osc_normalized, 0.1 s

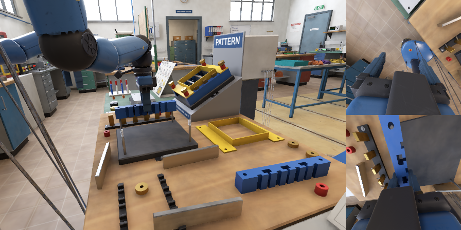R 418 -82 103, 1 0 -100, -58 -82 0, 28. L 338 299 175, 0 0 -100, 0 -100 0, 94. Base. Camera -64 -588 313, 74 58 -34, 60 -80 -4

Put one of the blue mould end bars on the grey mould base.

[-0.002, -0.001, -0.014, 0.000, 0.000, 0.000, 1.00, 0.000, 0.000, 0.000, 0.000, 0.000, 0.000, -1.00, 0.000, 0.000, 0.000]
